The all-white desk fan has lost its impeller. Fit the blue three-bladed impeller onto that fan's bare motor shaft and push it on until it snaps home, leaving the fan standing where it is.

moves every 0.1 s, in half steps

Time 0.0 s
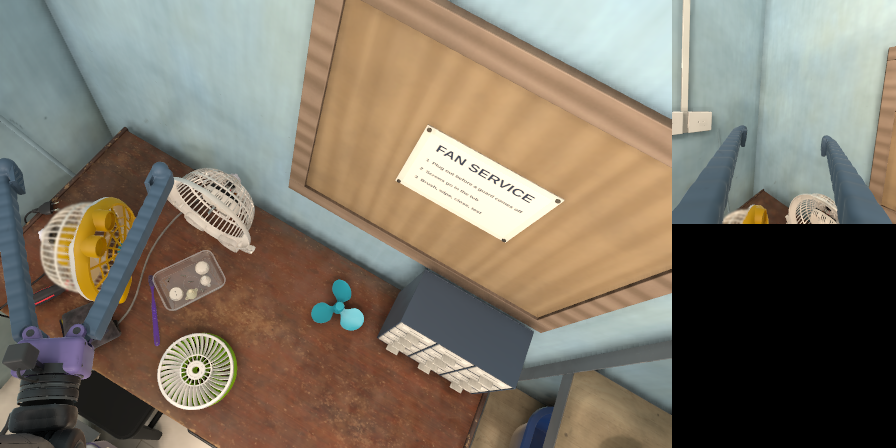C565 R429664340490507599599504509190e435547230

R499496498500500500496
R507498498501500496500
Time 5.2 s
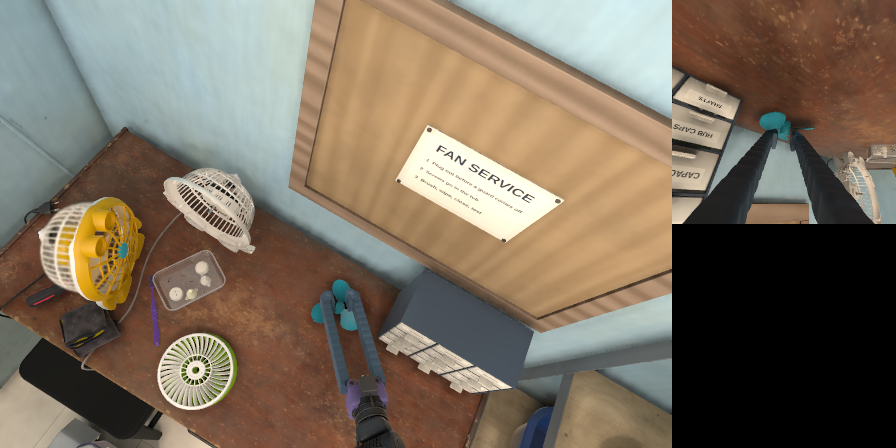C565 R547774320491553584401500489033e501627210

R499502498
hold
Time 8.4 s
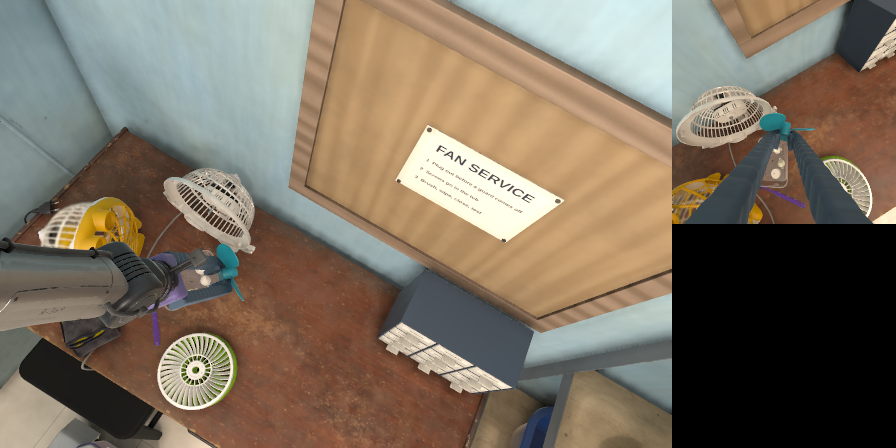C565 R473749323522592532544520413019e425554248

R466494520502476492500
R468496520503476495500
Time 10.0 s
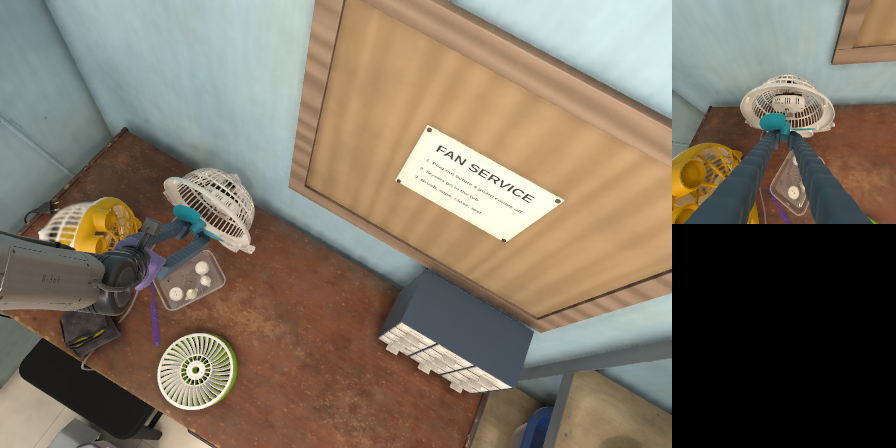C565 R456753349515584553584518449019e421563258

R498496499
hold
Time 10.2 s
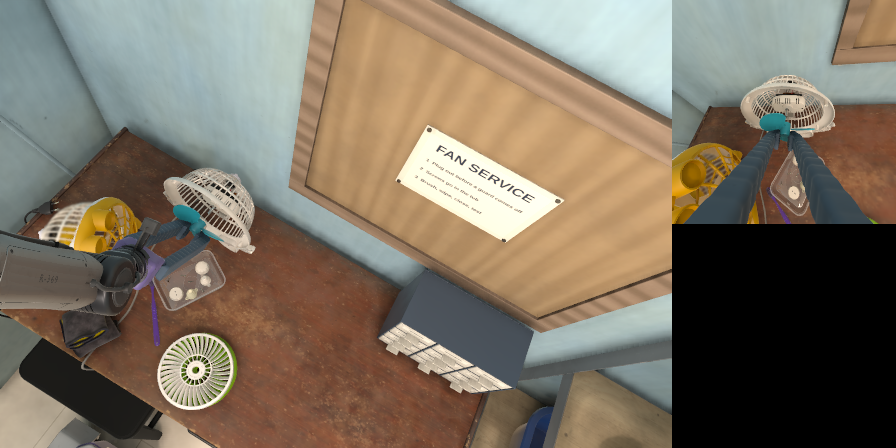C565 R456753349515584553584517448019e421563259

R502496501
R505498505
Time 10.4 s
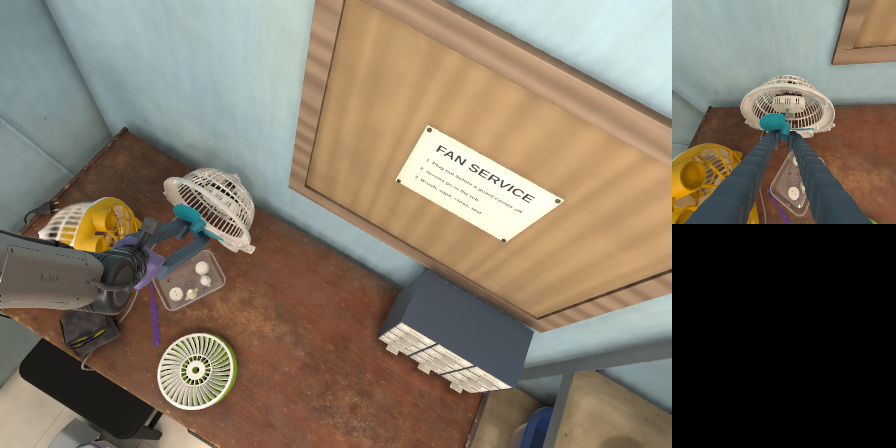C565 R456753349515584553584517448019e421563259

R508498510
R512498516
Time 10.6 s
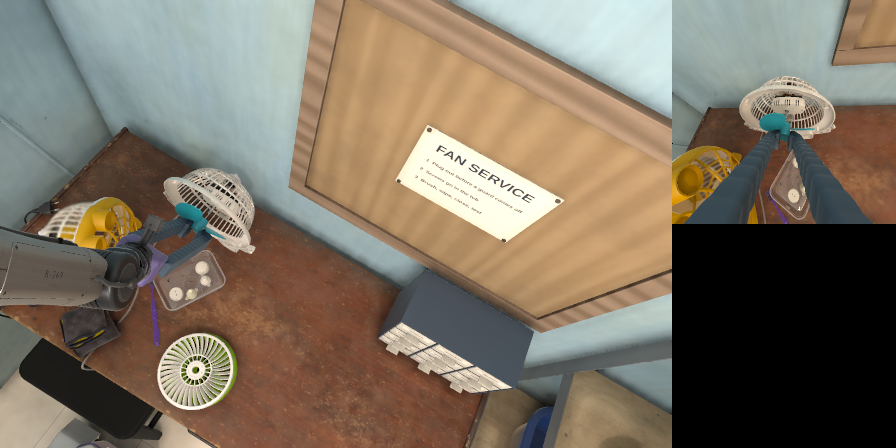C565 R457753350515584553584517448019e422563259

R510496515
R508496510
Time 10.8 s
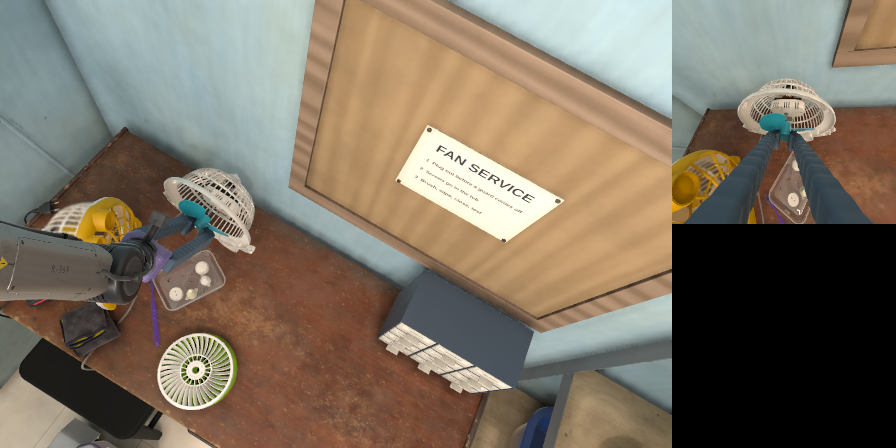C565 R458753353515584552584517448019e422564259

R503494505
hold
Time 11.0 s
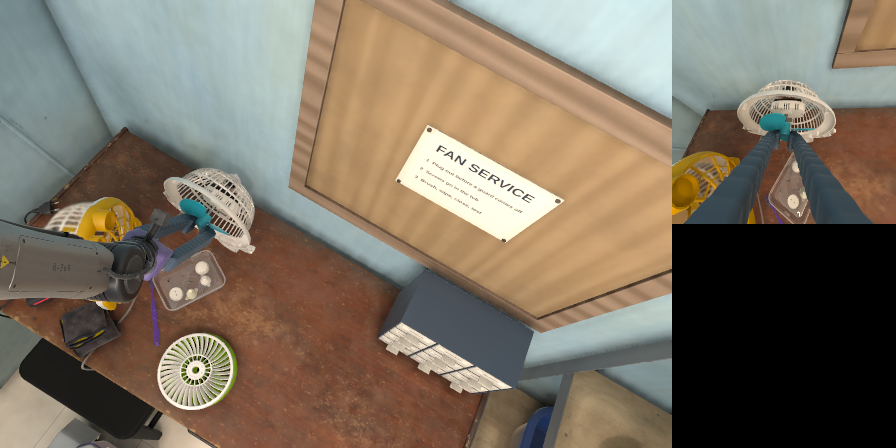C565 R458753353515584553584517448019e422564260

hold
hold
hold
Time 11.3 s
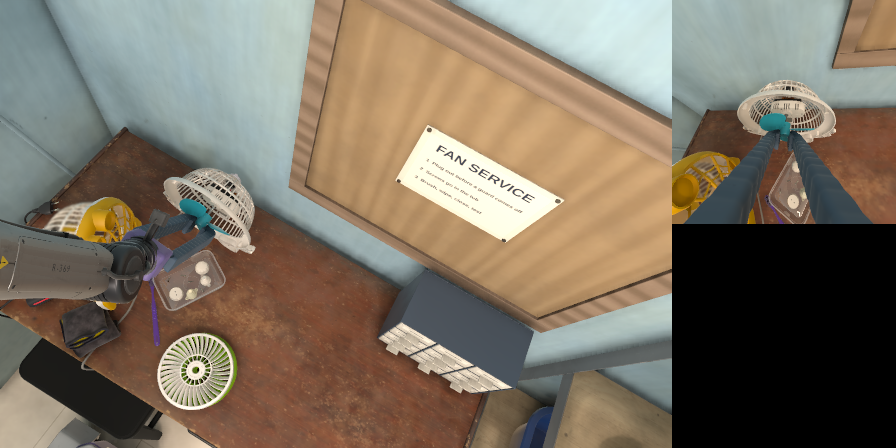C565 R458753353515584553584517448019e422564260

hold
hold
R501496502
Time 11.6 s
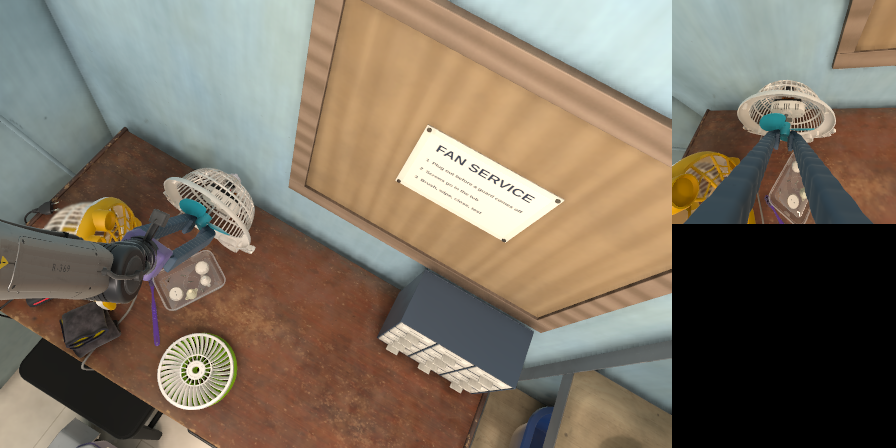C565 R458753353515584553584517448019e422564260

R503494505
R503494505
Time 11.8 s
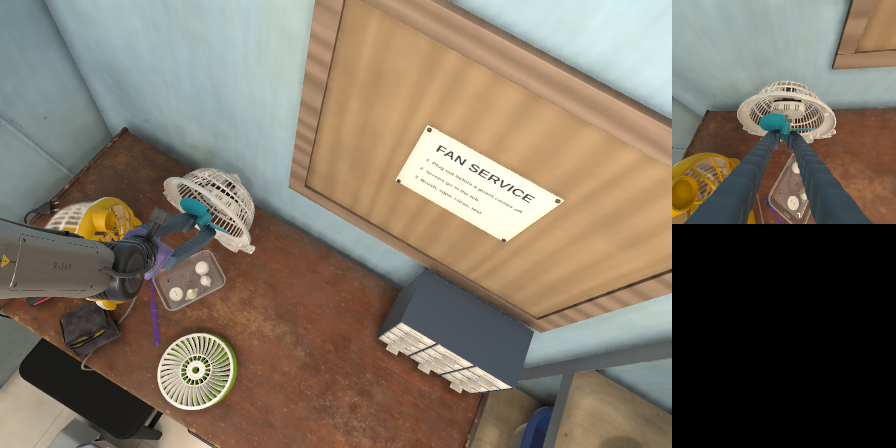C565 R459753354515584553584517448019e422565260

R503496505
R503496503
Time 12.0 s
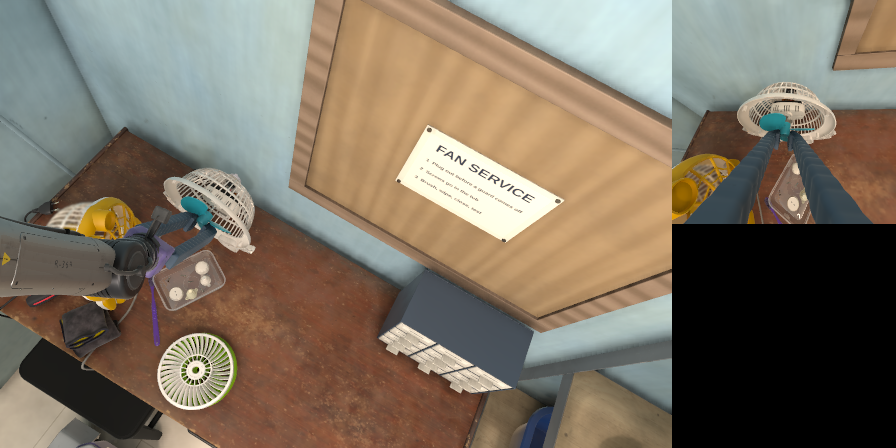C565 R459753354515584553584517448019e422565260

R503496505
R503496505
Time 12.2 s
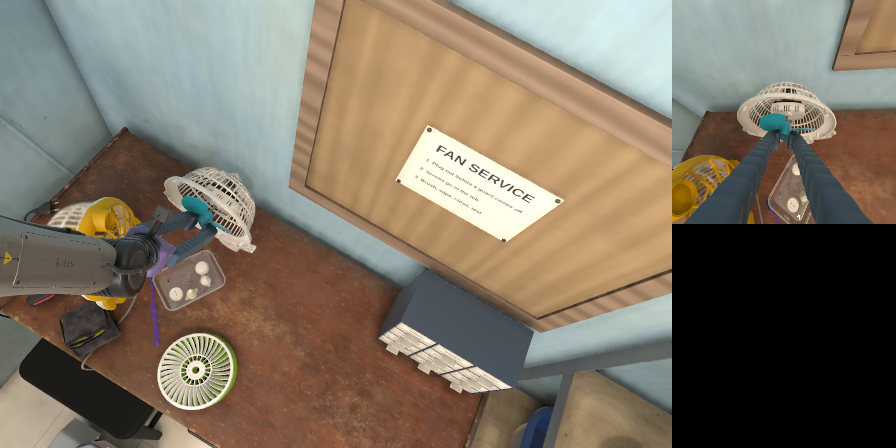C565 R459753355515584553584517448019e422565260

R503498505
R501498502
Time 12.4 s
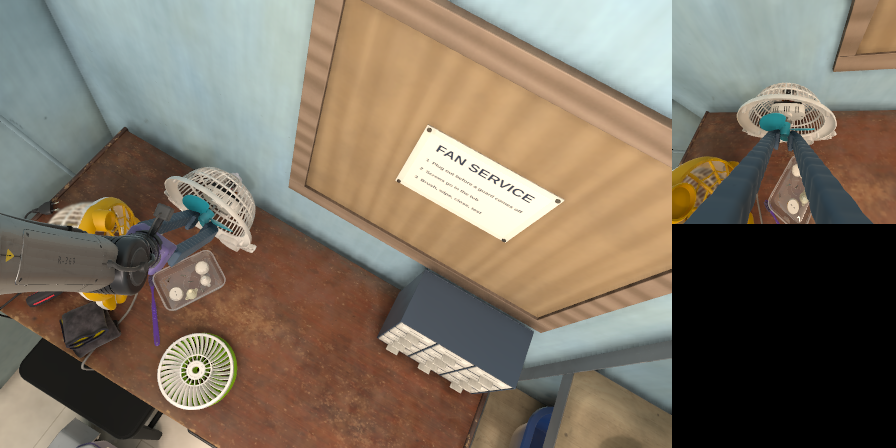C565 R460753356515584552584517448019e422565260

hold
hold
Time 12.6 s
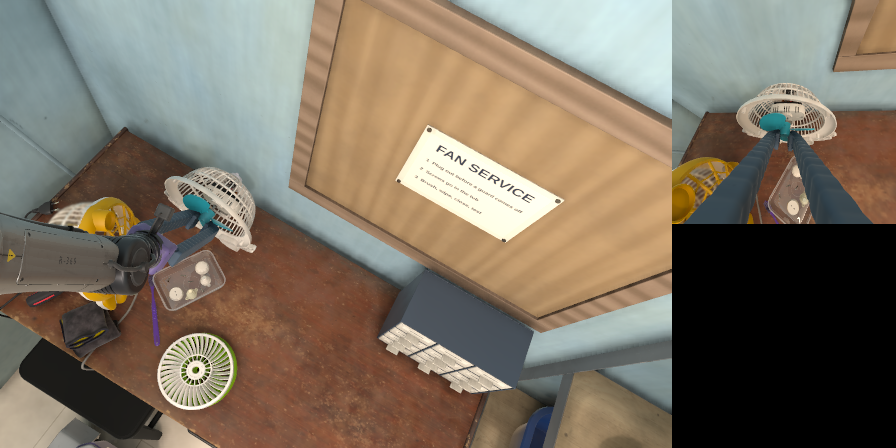C565 R460753356515584553584517448019e423565260

hold
hold
R512496518
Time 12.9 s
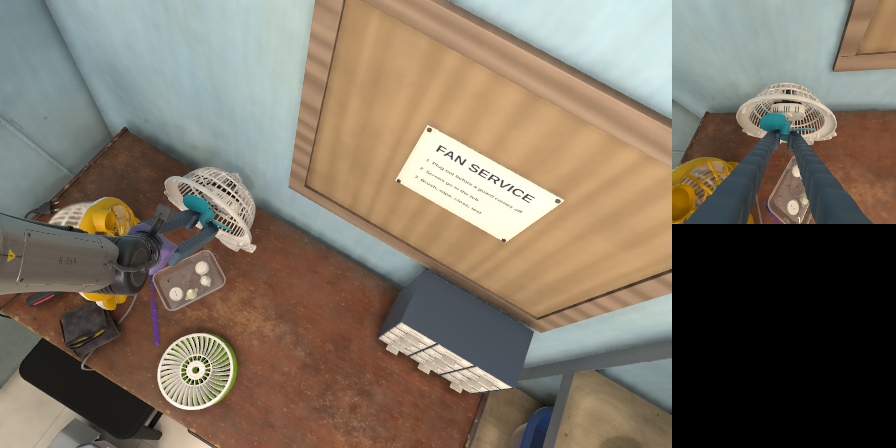C565 R460753356515584553584517448019e423565260

R522494535
R518496526
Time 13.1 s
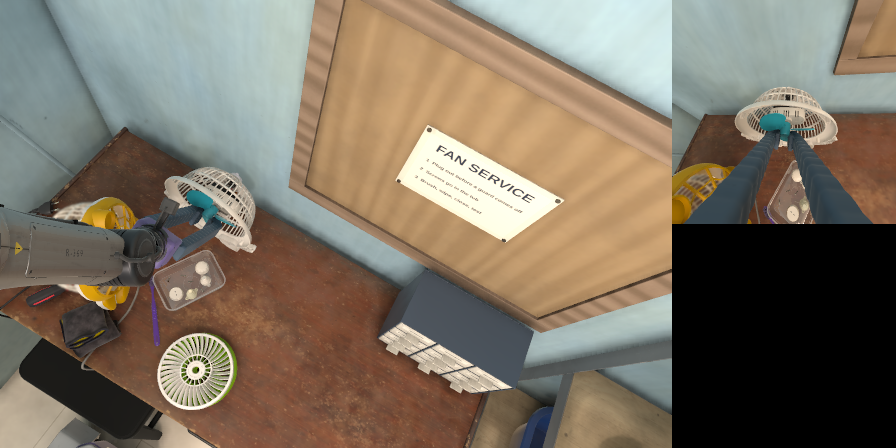C565 R462753360515584552584517448019e423567261

R506496508502500499500
R498496493
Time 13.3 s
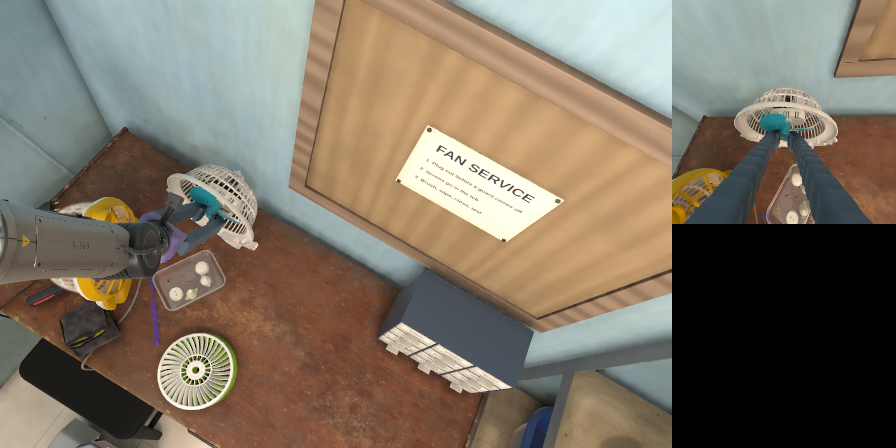C565 R463753361515584553584517449019e424567261

R493496488
R491496487
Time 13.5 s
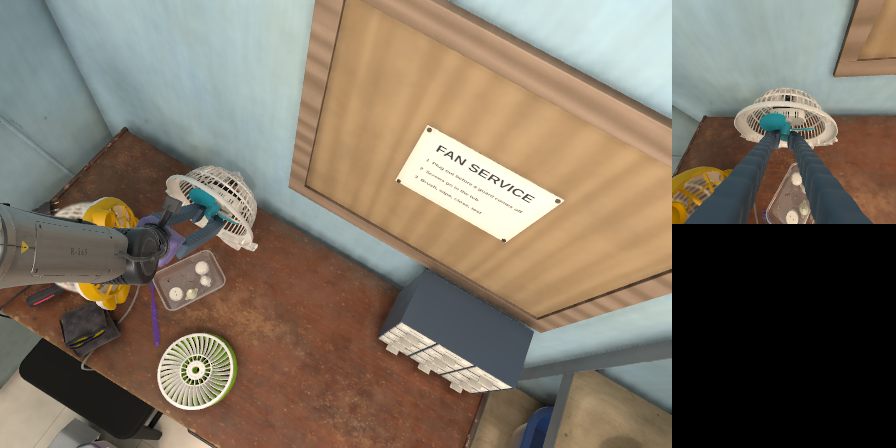C565 R463753360515583553584517449019e424567261

R491496489
R494496492
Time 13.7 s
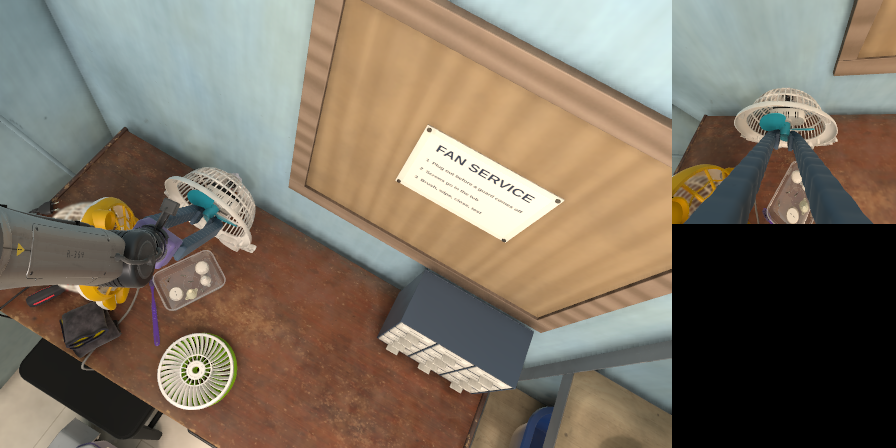C565 R462753359515583553584517448019e423567261

hold
hold
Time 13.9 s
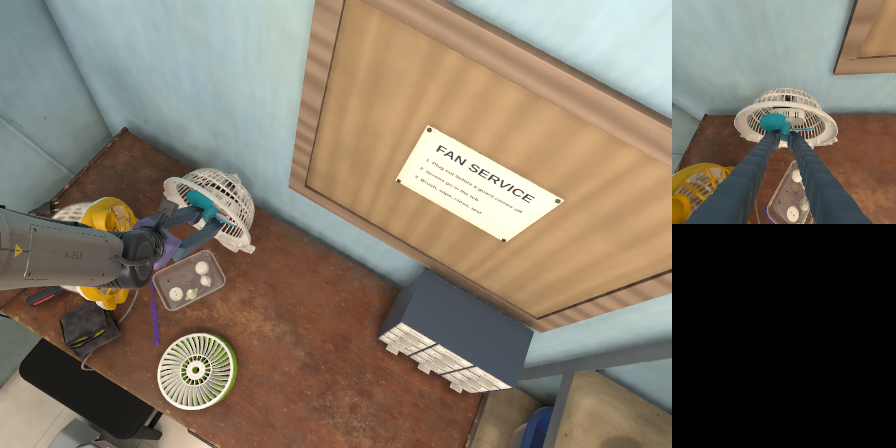C565 R462753358515583553584517449019e423566261

R499496498500500500523
hold
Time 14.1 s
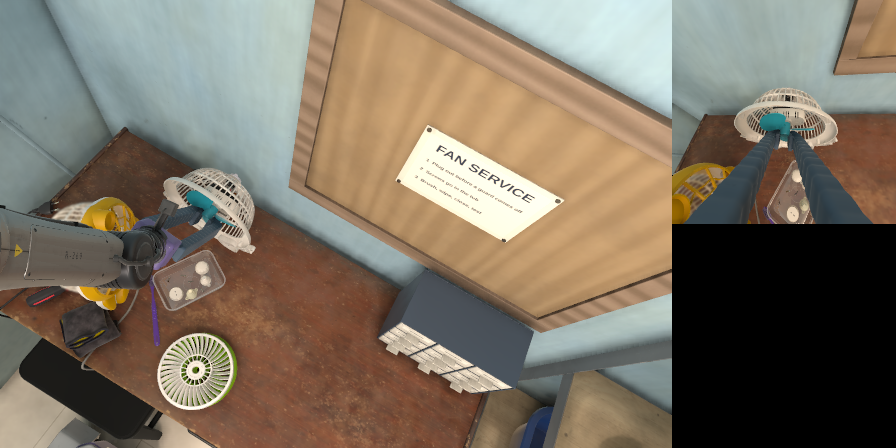C565 R462753358515583553584517449019e423566261

hold
hold
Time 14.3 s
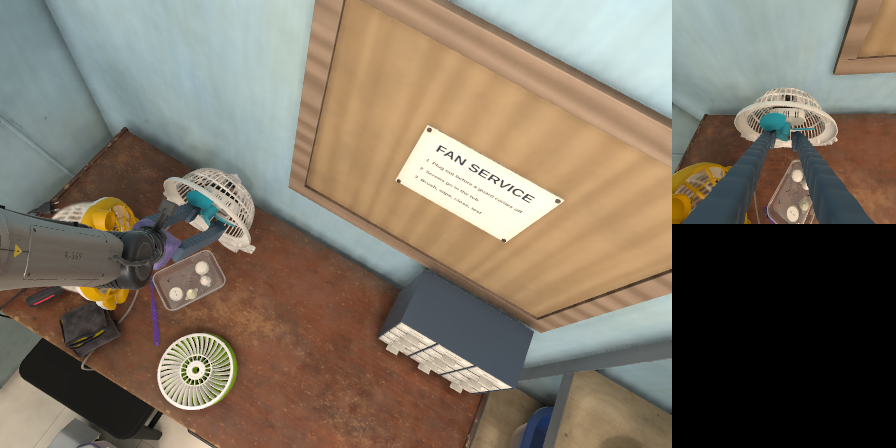C565 R461753358515583553584517449042e423566261

hold
R497496495
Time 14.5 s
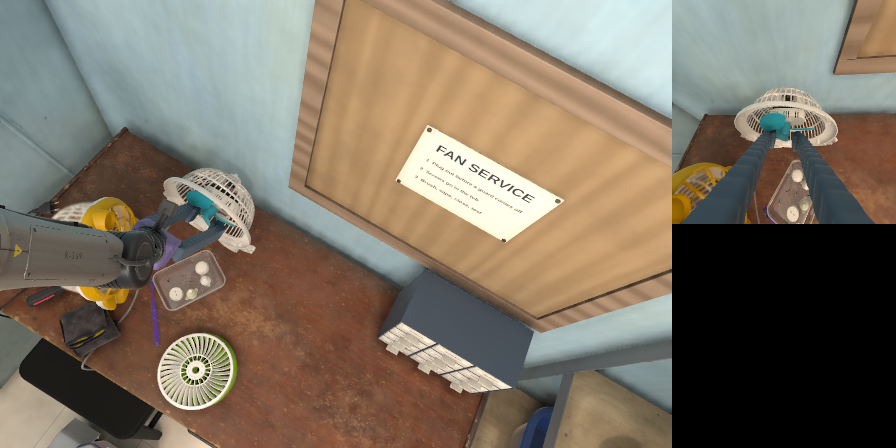C565 R462753358515583553584517449042e423566261

R493496488
R487492478
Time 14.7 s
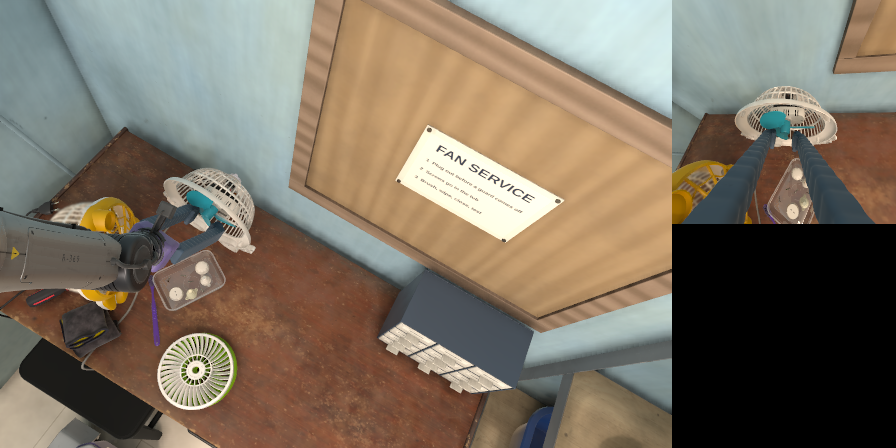C565 R461753357515583553584517448042e423566261

R481488470
R474476460
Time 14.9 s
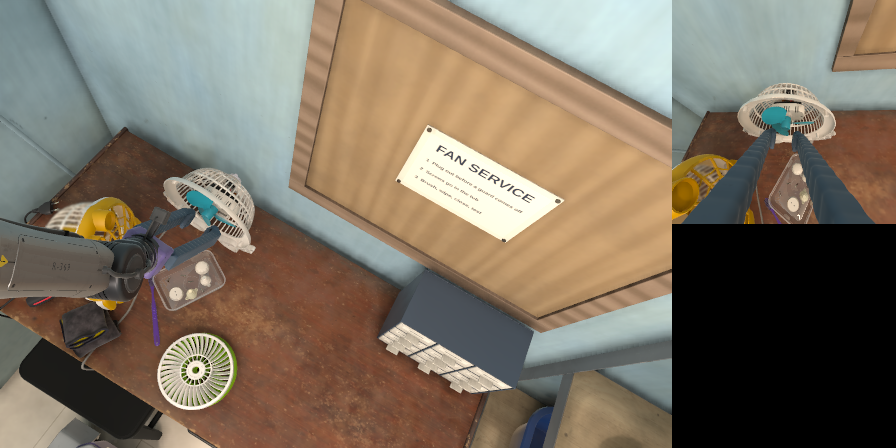C565 R458752353515583553584517449042e422564259

R469464452
R468446450
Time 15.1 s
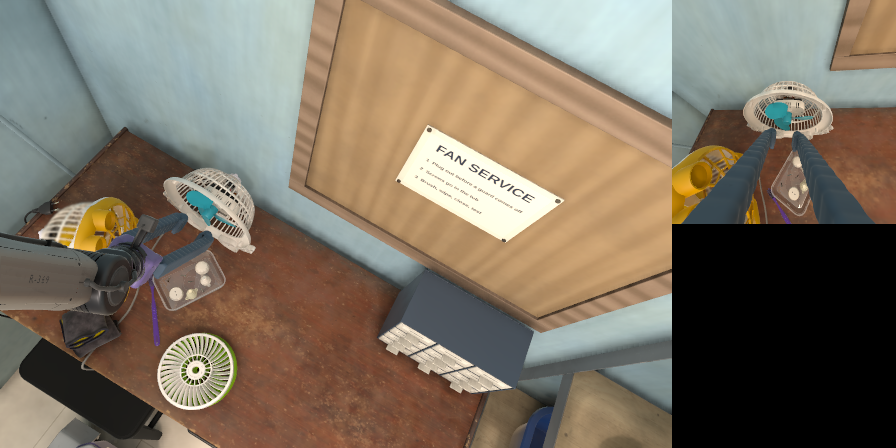C565 R455747348516583554584517449042e420560256

R471434453
R477430463
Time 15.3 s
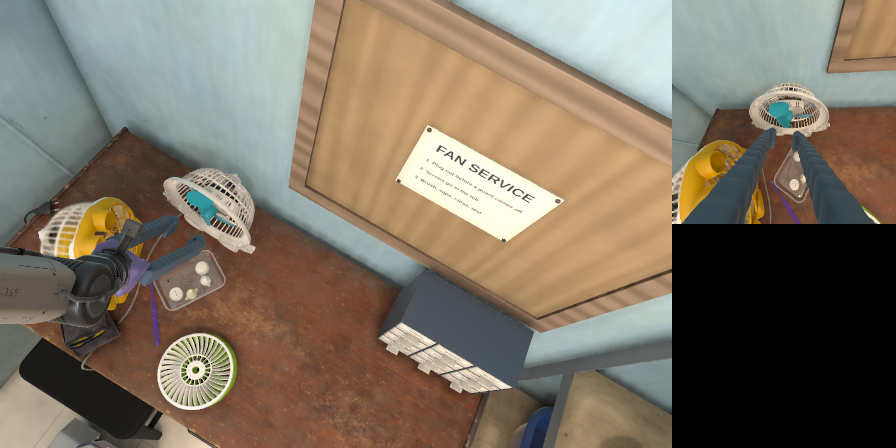C565 R452740343516583554584517449042e417553251

R482434474
R490450485
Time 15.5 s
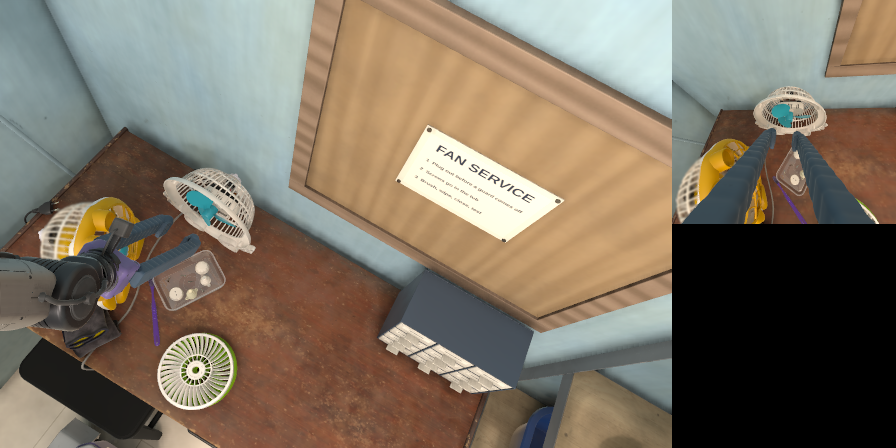C565 R451733341516583554584517449042e414547246

R494468492
R499484498
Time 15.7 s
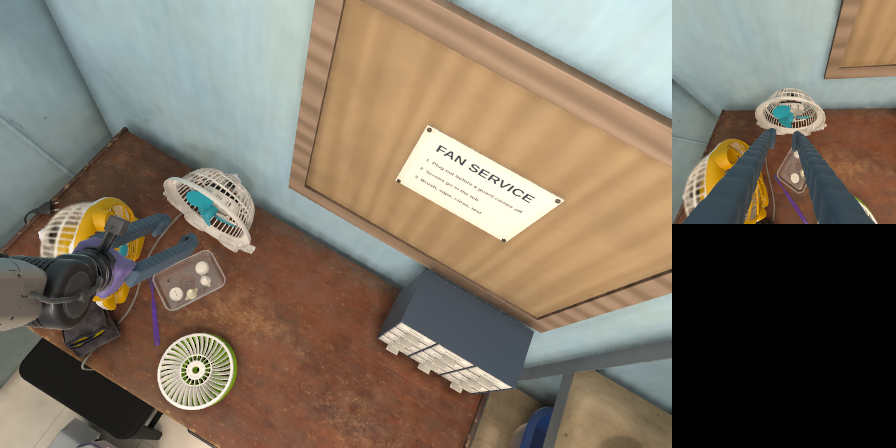C565 R450731340516583553584517448042e412544243

hold
hold
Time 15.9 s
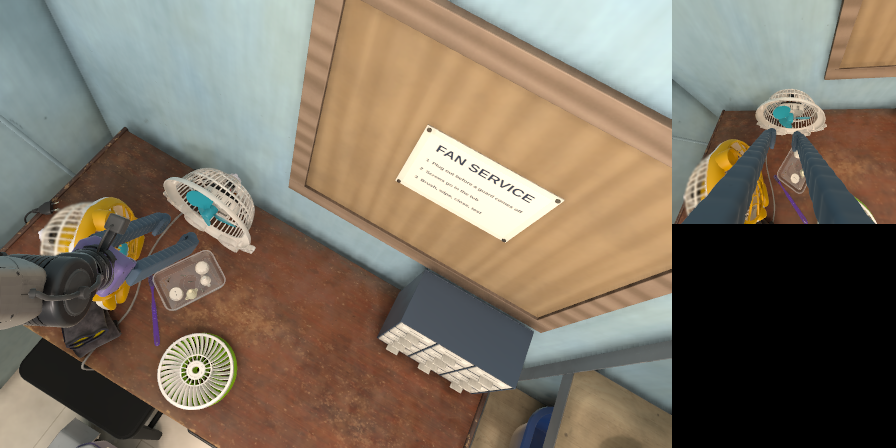C565 R450730340515583553584517449042e412544242

R499498498
hold
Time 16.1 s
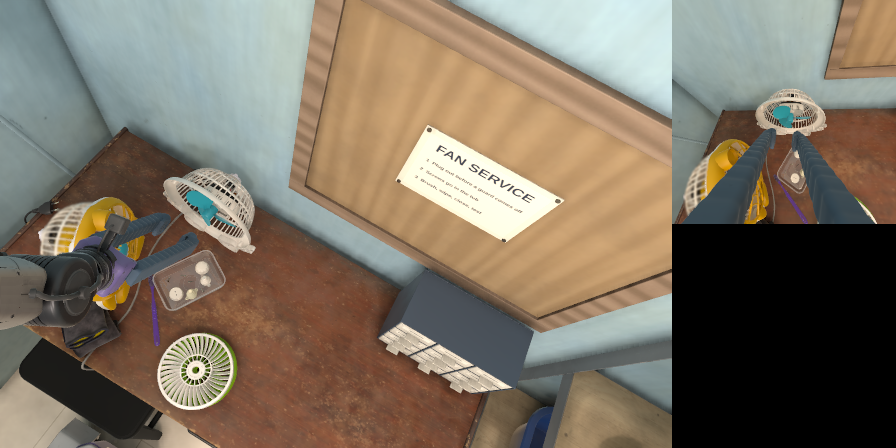C565 R450730340515583553584517449042e412544242

hold
hold
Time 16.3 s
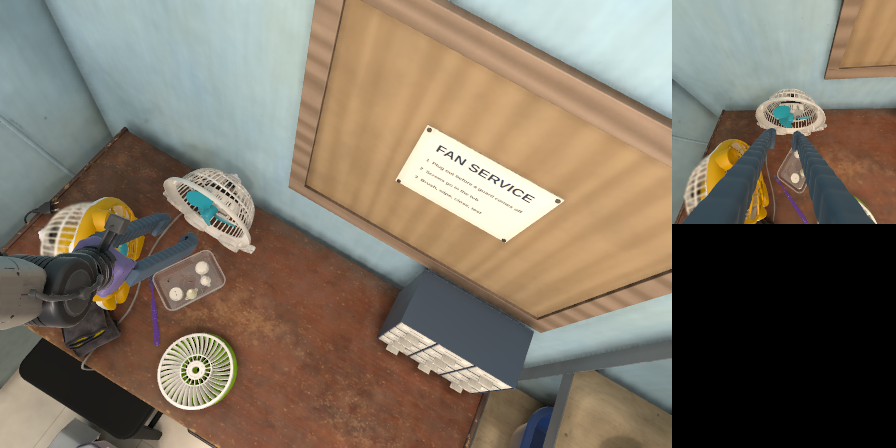C565 R450730340515583553584517449042e412544242

hold
hold
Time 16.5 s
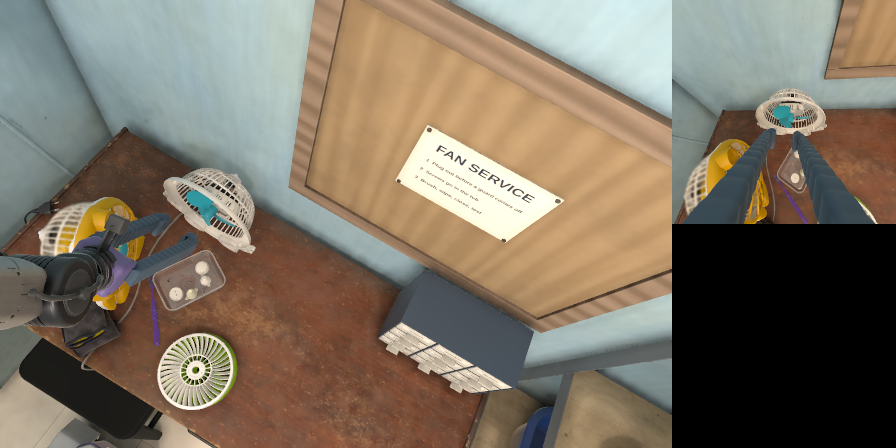C565 R450730340515583553584517449042e412544242

done
